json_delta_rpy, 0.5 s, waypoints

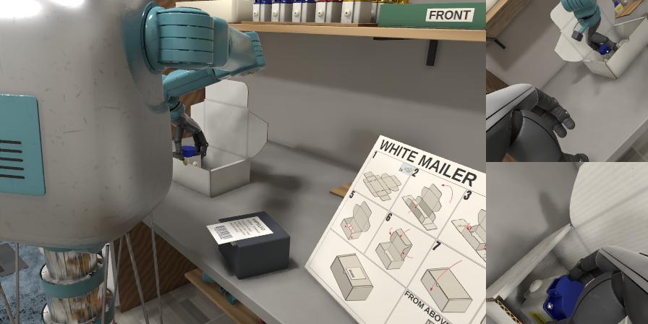R 472 -106 877, -23 -10 -97, 82 -55 -14, 47, tips 15 16 124, 21 77 125, 4 78 125. L 405 253 973, 12 -12 -99, -70 70 -17, 35, tips 15 -22 124, 21 -72 125, 4 -72 125. Base. Camera -638 -470 1269, 93 17 -33, 18 -98 2

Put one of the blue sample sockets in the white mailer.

{"right": {"position": {"x": 0.7, "y": -0.4, "z": -28.8}, "rotation": {"roll": 0.1, "pitch": -0.2, "yaw": 0.1}, "grip": 0.33, "thumb": {"thumb_x": 1.6, "thumb_y": 23.0, "thumb_z": -4.6}, "index": {"index_x": -0.2, "index_y": -14.8, "index_z": -2.5}, "middle": {"middle_x": 0.1, "middle_y": -8.1, "middle_z": -1.9}}, "left": {"position": {"x": 0.0, "y": 0.0, "z": 0.1}, "thumb": {"thumb_x": 0.3, "thumb_y": -0.2, "thumb_z": -0.1}, "index": {"index_x": 0.0, "index_y": -0.1, "index_z": 0.0}}, "base": {"forward": 0.1, "left": 0.1, "turn_left": 0.0}}
